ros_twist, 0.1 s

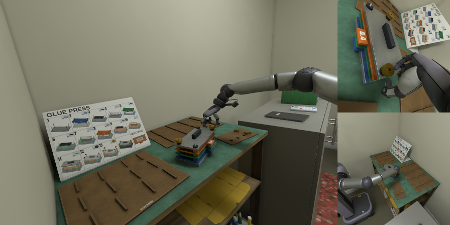R 612 -180 88, 0 0 -100, 57 82 0, 18, tips 14 18 90, 14 61 92, 5 36 62, -8 34 56. Base. Camera 156 427 366, 77 -59 -24, -62 -78 -10

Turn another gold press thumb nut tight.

twist: {linear: {x: -0.105, y: 0.056, z: -0.002}, angular: {x: 0.00, y: 0.00, z: 0.00}}
gripper: {position: 0.018}
thumb: {thumb_x: 0.000, thumb_y: 0.000, thumb_z: 0.000}
index: {index_x: 0.000, index_y: 0.000, index_z: 0.000}
middle: {middle_x: 0.000, middle_y: 0.000, middle_z: 0.000}
ring: {ring_x: 0.000, ring_y: 0.000, ring_z: 0.000}
cmd_vel: {linear: {x: 0.001, y: 0.000}, angular: {z: -0.01}}
